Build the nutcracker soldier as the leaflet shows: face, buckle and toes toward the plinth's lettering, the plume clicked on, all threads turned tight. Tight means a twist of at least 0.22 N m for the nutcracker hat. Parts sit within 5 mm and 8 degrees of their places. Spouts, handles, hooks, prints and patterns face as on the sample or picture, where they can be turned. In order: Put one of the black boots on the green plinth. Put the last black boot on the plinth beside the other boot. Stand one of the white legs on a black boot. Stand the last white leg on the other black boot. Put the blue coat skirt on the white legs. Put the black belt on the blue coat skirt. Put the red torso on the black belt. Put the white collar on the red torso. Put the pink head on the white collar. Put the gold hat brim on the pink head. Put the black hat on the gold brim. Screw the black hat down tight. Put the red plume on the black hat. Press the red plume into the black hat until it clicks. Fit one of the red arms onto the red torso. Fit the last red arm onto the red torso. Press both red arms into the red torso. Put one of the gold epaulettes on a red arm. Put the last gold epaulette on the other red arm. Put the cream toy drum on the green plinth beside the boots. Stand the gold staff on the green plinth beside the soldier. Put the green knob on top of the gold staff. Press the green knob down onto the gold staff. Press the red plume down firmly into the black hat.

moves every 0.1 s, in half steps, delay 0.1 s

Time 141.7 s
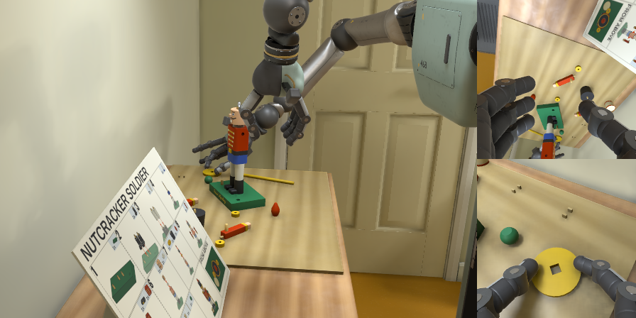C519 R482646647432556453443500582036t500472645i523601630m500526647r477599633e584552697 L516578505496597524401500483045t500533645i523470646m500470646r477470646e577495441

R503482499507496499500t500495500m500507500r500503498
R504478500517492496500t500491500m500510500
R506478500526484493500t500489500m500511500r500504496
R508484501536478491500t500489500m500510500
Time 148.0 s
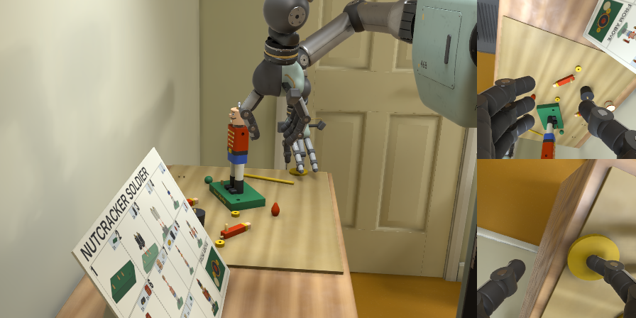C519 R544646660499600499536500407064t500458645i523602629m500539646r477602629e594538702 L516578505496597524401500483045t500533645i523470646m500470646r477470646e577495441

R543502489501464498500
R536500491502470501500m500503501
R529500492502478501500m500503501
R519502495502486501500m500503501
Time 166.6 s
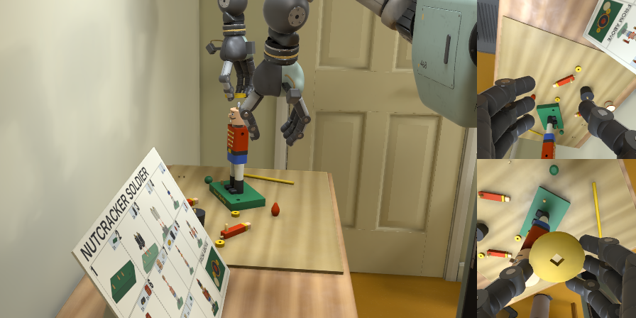C519 R499581612507599492555503584048t500468644i523532647m500533647r477516645e554497663 L516578505496597524401500483045t500533645i523470646m500470646r477470646e577495441

R511480435511474504500e486462434
R508494447507480503500e490468440
R506504464506486502500
R505510483502492501500
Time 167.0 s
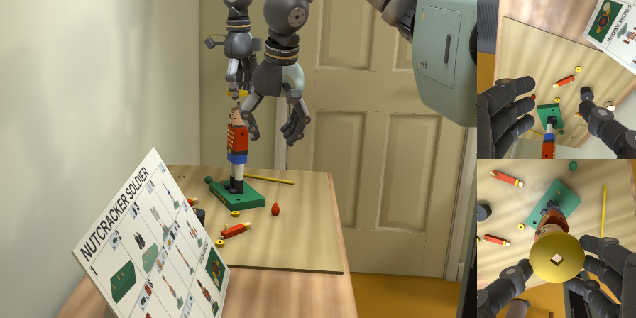C519 R500578600505600500539498592048t500468644i523532647m500533647r477516645e552488650 L516578505496597524401500483045t500533645i523470646m500470646r477470646e577495441

R504510495
R504506501
R504502501500500500500
hold
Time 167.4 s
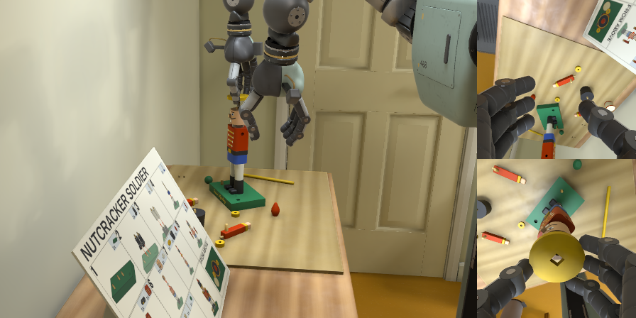C519 R501580598505600501537497593048t500468644i523532647m500533647r477516645e551488648 L516578505496597524401500483045t500533645i523470646m500470646r477470646e577495441

R502498501
hold
R504500501501500503500
R504502501502500505500
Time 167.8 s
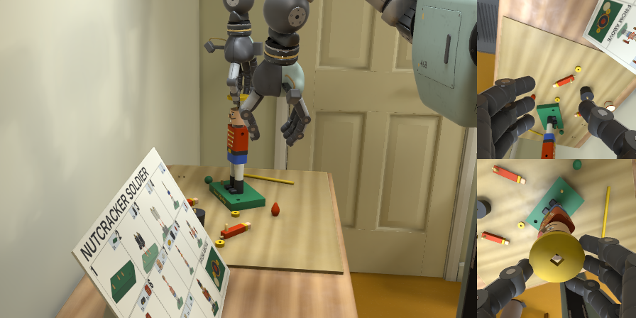C519 R501580598504600501537497593048t500468644i523532647m500533647r477516645e551488648 L516578505496597524401500483045t500533645i523470646m500470646r477470646e577495441

R504502501502500505500
R506504500502500505500
R504508500
R502512501
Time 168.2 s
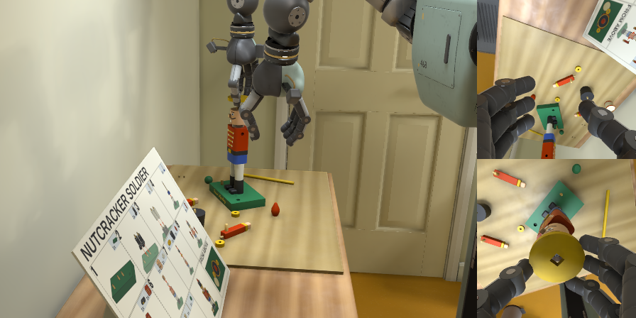C519 R501581598501600503537497593048t500468644i523532647m500533647r477516645e551488648 L516578505496597524401500483045t500533645i523470646m500470646r477470646e577495441

R502514501
R502514501
R502516501
R504516501
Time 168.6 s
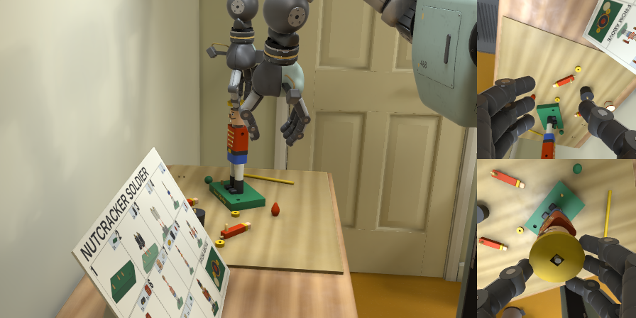C519 R501584598501600503537497593048t500468644i523532647m500533647r477516645e550489649 L516578505496597524401500483045t500533645i523470646m500470646r477470646e577495441

R504512501
R502508501
hold
hold
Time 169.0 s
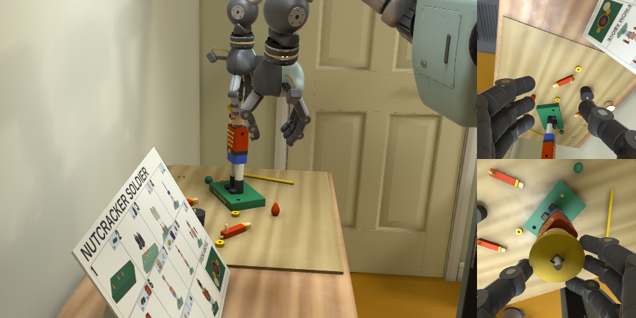C519 R501587598501600503537497593048t500468644i523532647m500533647r477516645e549491649 L516578505496597524401500483045t500533645i523470646m500470646r477470646e577495441

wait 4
Rt500507499i500496499m500492499
Rt500502500i500499500m500497500r500499500
R502498501t500499500i500501500m500501500r500501500
hold
Rt500499500i500501500m500501500r500502500
Ri500501500m500501500r500502500
Rt500497500i500503500m500503500r500504500
Rt500493500i500507500m500507500r500510501
Rt500490500i500509500m500508500r500517501
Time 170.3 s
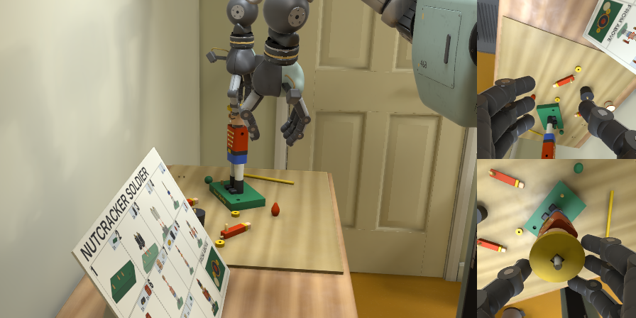C519 R501587598501600503537497593056t500464645i523535647m500537647r477520645e549491649 L516578505496597524401500483045t500533645i523470646m500470646r477470646e577495441

Rt500493500i500506500m500506500r500518501
Rt500497500i500502500m500502500r500515501
Rm500499500
Rm500498500
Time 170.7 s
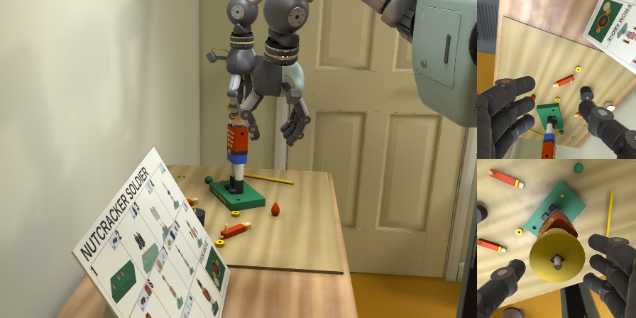C519 R501587598501600503537497593067t500458645i523541647m500543647r477537646e549491649 L516578505496597524401500483045t500533645i523470646m500470646r477470646e577495441

hold
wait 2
R502494501
R502484501
R501470498
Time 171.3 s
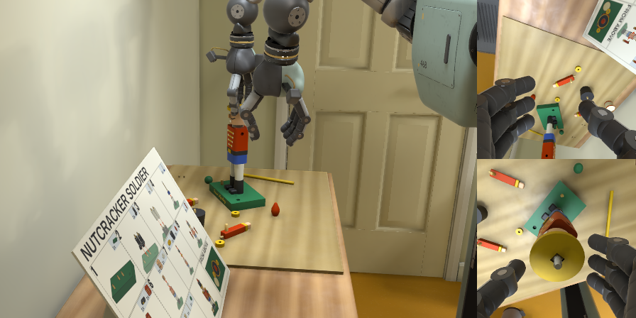C519 R501586598501600503537497593066t500458645i523541647m500541647r477540647e549491649 L516578505496597524401500483045t500533645i523470646m500470646r477470646e577495441

R496456488500498500500
R487452473500496500500t500501500i500499500m500498500
R476468454500494500500
R466492435498492499500
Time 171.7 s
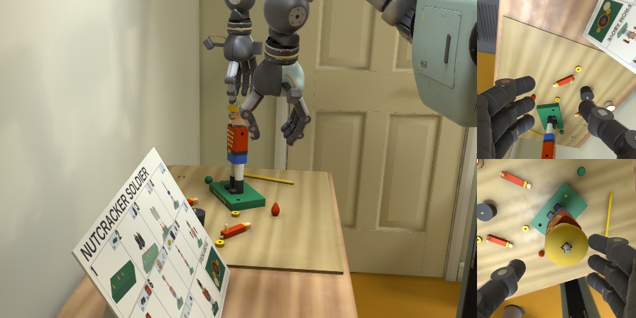C519 R498578594500600503535497594065t500458645i523540647m500540647r477540647e550487645 L516578505496597524401500483045t500533645i523470646m500470646r477470646e577495441

R458520423498490499500
R455538419499490502500
R456548417499492502500
R458552418497492501500
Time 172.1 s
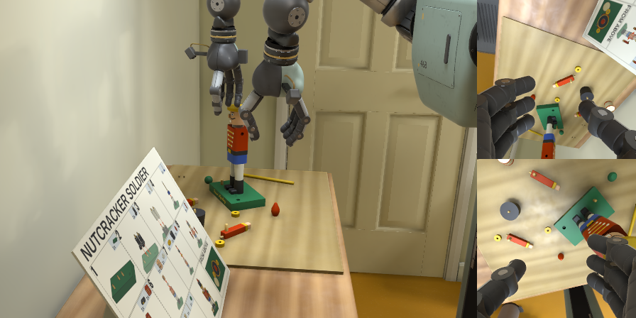C519 R489583577501600503528497596063t500458645i523540647m500539647r477540647e543490628 L516578505496597524401500483045t500533645i523470646m500470646r477470646e577495441

R457558420497490501500
R458562427499492502500
R465570438499492502500
R473582448497490503500
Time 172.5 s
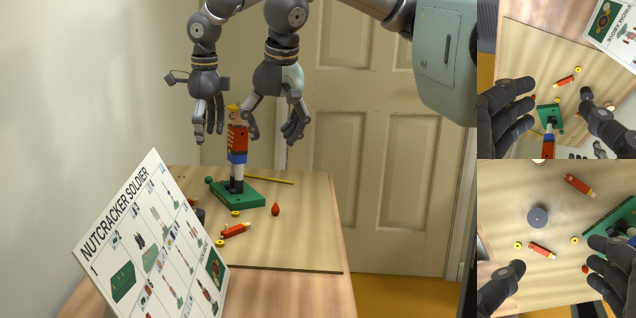C519 R479596560501600502522498598063t500458645i523540647m500539647r477540647e538502607 L516578505496597524401500483045t500533645i523470646m500470646r477470646e577495441

R481592467497490503500e485584451
R490592483499492502500e487586467
R496592494497494501500e489584478
R499588497497494501500e491576485
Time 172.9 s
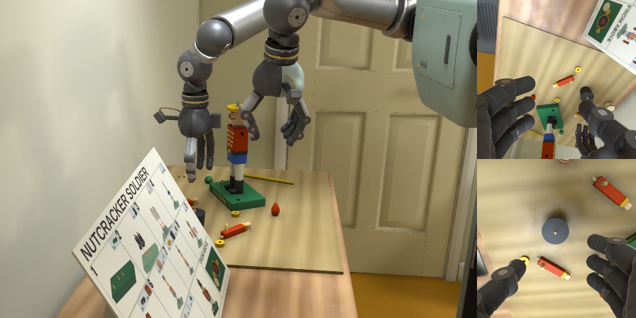C519 R475616553500600501515499599063t500458645i523540647m500539647r477540647e535518596 L516578505496597524401500483045t500533645i523470646m500470646r477470646e577495441

R501570503499496502500e497562486
R504554501499496502500e498550488
R504530501499498502500
R505516504
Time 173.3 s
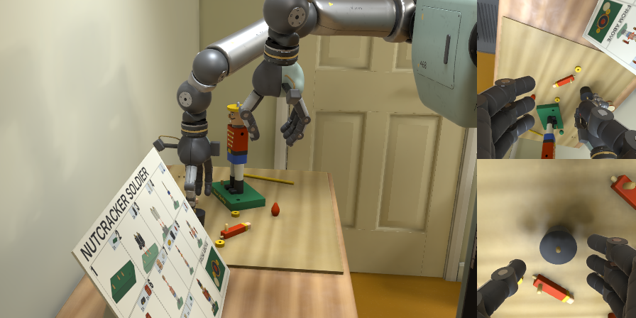C519 R475631552500600500512500599063t500458645i523540647m500539647r477540647e534531594 L516578505496597524401500483045t500533645i523470646m500470646r477470646e577495441

R503506503
hold
hold
hold
hold
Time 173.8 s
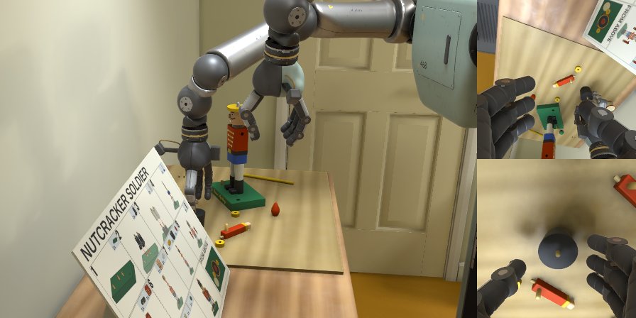C519 R475632552500600500512500599063t500458645i523540647m500539647r477540647e534533593 L516578505496597524401500483045t500533645i523470646m500470646r477470646e577495441

hold
R506498507
hold
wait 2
R503506503500498500500
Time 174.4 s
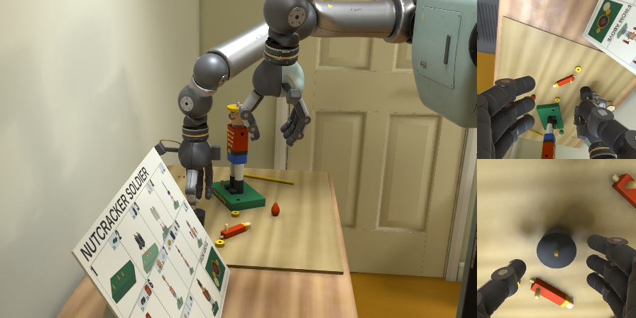C519 R475632553500600500512500599063t500458645i523540647m500539647r477540647e534532594 L516578505496597524401500483045t500533645i523470646m500470646r477470646e577495441

R502516505t500502500i500498500m500498500r500498500
R502530505t500501500i500500499m500499500r500499500
R503536503t500506500i500497500m500497500r500497500
R503532503500498500500t500501500i500499500m500499500r500499500
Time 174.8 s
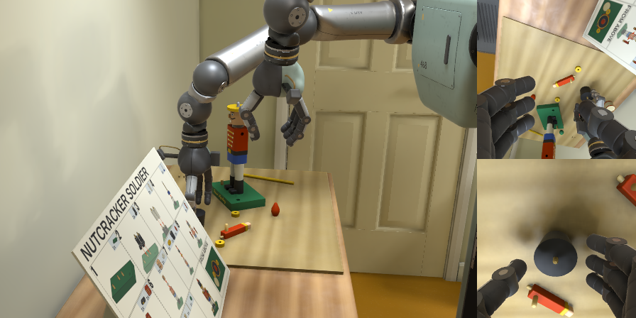C519 R475638553500600500511500599061t500460645i523539647m500538647r477539647e534537592 L516578505496597524401500483045t500533645i523470646m500470646r477470646e577495441

R503522503t500504500i500495500m500495500r500495500
R506512502t500505500i500495500m500495500r500495500
Ri500495500m500495500r500495500
R503500503t500505500i500495500m500495500r500495500
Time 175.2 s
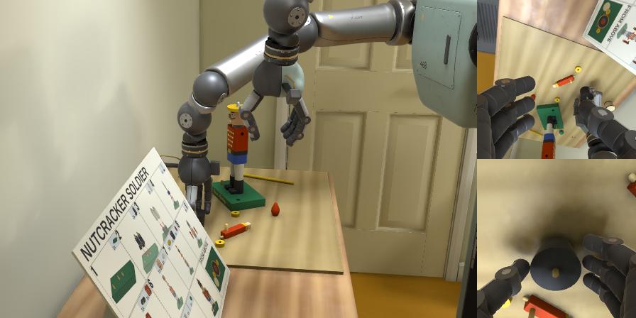C519 R475642553500600500510500599053t500463645i523535647m500534647r477535647e535539591 L516578505496597524401500483045t500533645i523470646m500470646r477470646e577495441

Rt500505500i500495500m500494500r500495500
Rt500505500i500495500m500494500r500495500
Rt500505500i500495500m500494500r500495500
Rt500501500i500494500m500499500r500494500
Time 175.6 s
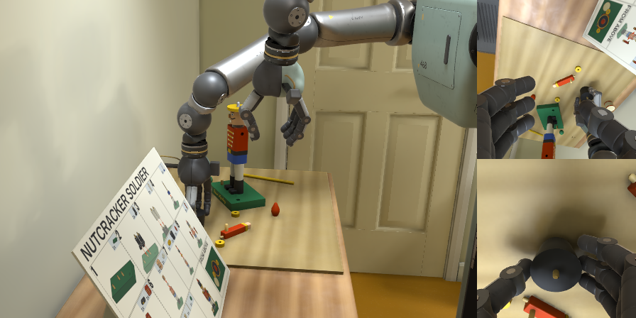C519 R475642553500600500510500599044t500468645i523530647m500529647r477530647e535540591 L516578505496597524401500483045t500533645i523470646m500470646r477470646e577495441

Ri500495500r500495500
Rt500499500i500495500r500495500
Ri500494500m500499499r500495500
Rr500495500
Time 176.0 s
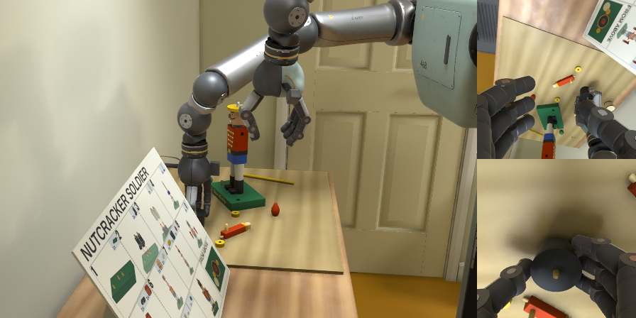C519 R475642553500600500510500599045t500468645i523524647m500530647r477524647e535540591 L516578505496597524401500483045t500533645i523470646m500470646r477470646e577495441

Ri500494500r500495500 Lt500506502i500489502m500493502r500489502
Ri500494500r500494500 Lt500520505i500470503m500480504r500470503
Ri500494500r500494500 Lt500534502i500445493m500467502r500445493
Rt500501500i500499500r500499500 Lt500535500i500445486m500464499r500445486
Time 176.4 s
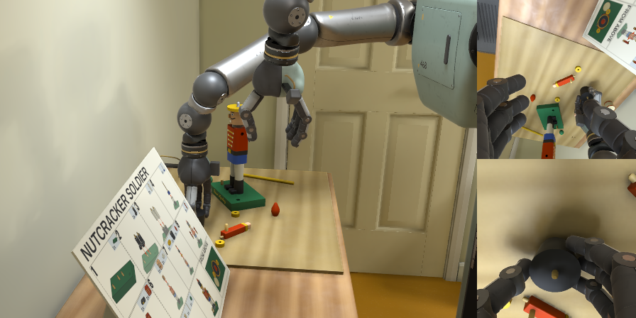C519 R475642553500600500510500599045t500467645i523518647m500529647r477519647e535540591 L516578505496597524401500483066t500542648i523452650m500458649r477452650e577495441

Rt500510498i500497498m500496499r500497498 Lt500529496i500456481m500473496r500456481
Rt500518495i500494497m500492498r500494497 Li500480489r500480489
Rt500522494i500491496m500490498r500490496 Li500490493r500490493
Rt500519494m500490498 Li500494495r500494495
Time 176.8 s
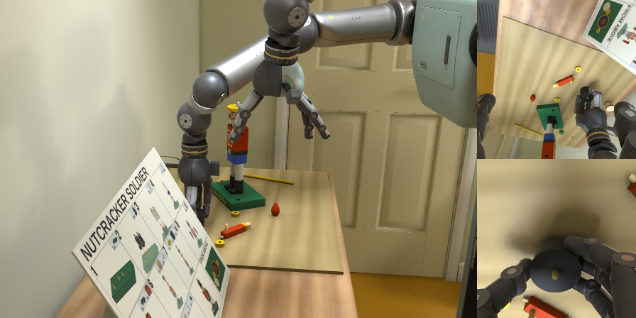C519 R475642553500600500510500599042t500469645i523517646m500528646r477518647e535540591 L516578505496597524401500483126t500573646i523403633m500427647r477403633e577495441

R505496504t500521494i500489497m500488498r500488496 L503498503t500502499m500499500
R505488504m500487497 L503500510502500501500
R503478503 L501506520504498501500t500499500m500503500
R503458503500496500500 L498514536509496504500t500495500m500507500
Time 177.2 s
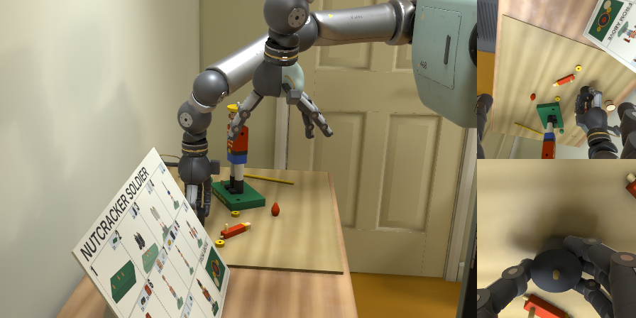C519 R475641553500600500510500599041t500470644i523516647m500528646r477518646e534539592 L516579506496597525402500483126t500575645i523398629m500426646r477398629e577495441

R506438502500492500500 L495520554513496505500t500492500m500509500
R505416504500486500500 L494528569519494507500t500489500m500510500
R505398504500480500500 L494536584522494509500t500490500m500510500
R506392507500478500500 L494540590524492510500t500491500m500511500e470540505
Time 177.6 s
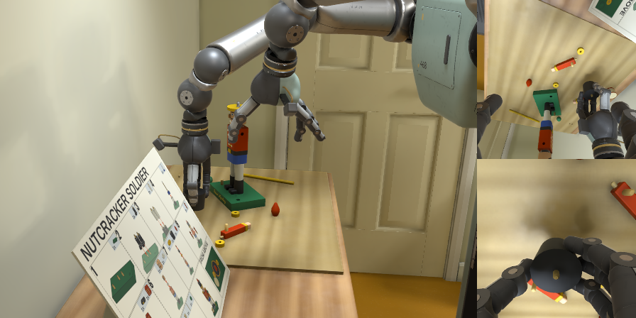C519 R475626553500600500502500600041t500470644i523516647m500528646r477517646e534529595 L514584518490593535402498479112t500566645i523398629m500437647r477398629e574500441

R509398510501476498500 L491538591524492510500t500493500m500511500e468540511
R513402520501476498500 L490538593524494510500t500494499m500512500e464546514
R517404533498476499500 L490540595527494509500t500494499m500512500e464552514
R524412546498476499500 L491542598529492509500t500493499m500512500e462558519
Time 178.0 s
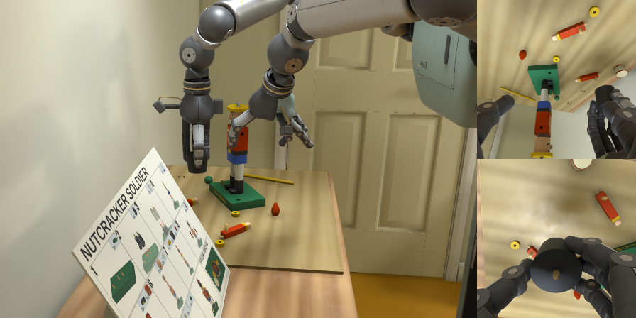C519 R477602557500600500482500598041t500470644i523516647m500528646r477517646e536509603 L511594540481583552404496472088t500557645i523398629m500452647r477398629e565511444

R533424558500476500500 L493544598527492509500t500492500m500512500
R539432570501476498500 L491542598527494509500t500491500m500505500
R542438577501476498500 L490542595527494509500t500491500m500505500
R544444578500476500500 L491540591527494509500t500491500m500503500e467572534
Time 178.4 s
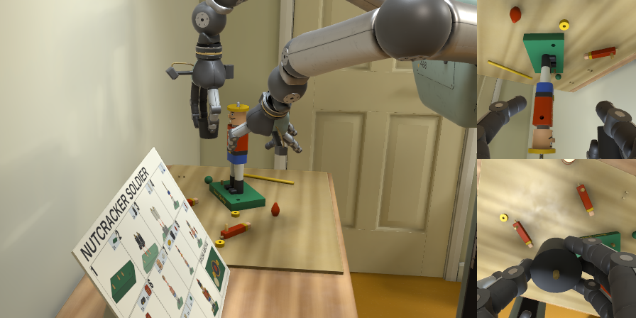C519 R483588569500600500467500594041t500470644i523516647m500528646r477517646e539498615 L509602559475572564406496467072t500550645i523398629m500461647r477398629e559521448

R545444581500476500500 L493540592527494509500t500491500e466574542
R544448578501476498500 L492536585525494508500t500491500e472570543
R544448578501476498500 L493536577523494507500t500494500i500502502m500513498r500502502
R543460576501478498500 L494532562519496506500t500500499i500499500m500501500r500499500
